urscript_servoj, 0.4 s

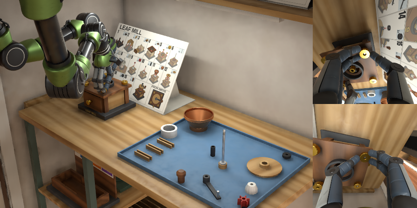R joints -36 14 90 -9 -74 -163, 499 66 125, -14 -5 -99, -94 -32 15, 19, tips 0 -20 145, 12 16 146, -12 16 146. L joints -3 14 89 11 -67 162, 607 176 124, -4 1 -100, 94 -34 -4, 20, tips 0 20 145, 12 -18 146, -12 -17 146. Torso joints 783. Base. Camera -571 -1283 880, 64 63 -44, 70 -72 -3
servoj([-0.6263, 0.2494, 1.5662, -0.1629, -1.2890, -2.8419]) # right
rq_move(216) # right
set_thumb([0.000, -0.020, 0.145]) # right
set_index([0.012, 0.016, 0.146]) # right
set_middle([-0.012, 0.016, 0.146]) # right
servoj([-0.0501, 0.2401, 1.5607, 0.1950, -1.1719, 2.8334]) # left
rq_move(214) # left
set_thumb([0.000, 0.020, 0.145]) # left
set_index([0.012, -0.018, 0.146]) # left
set_middle([-0.012, -0.017, 0.146]) # left
set_torso([0.783])
set_base([0.000, 0.000, 0.0000])

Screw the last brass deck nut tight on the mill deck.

servoj([-0.6660, 0.2848, 1.5157, -0.4652, -1.4907, -2.1713]) # right
rq_move(255) # right
set_thumb([0.000, -0.012, 0.143]) # right
set_index([0.012, 0.010, 0.144]) # right
set_middle([-0.012, 0.009, 0.144]) # right
servoj([0.0138, 0.3051, 1.4717, 0.5595, -1.4198, 2.1340]) # left
rq_move(255) # left
set_thumb([0.000, 0.007, 0.140]) # left
set_index([0.012, -0.008, 0.143]) # left
set_middle([-0.012, -0.007, 0.143]) # left
set_base([0.000, 0.000, -0.0001])
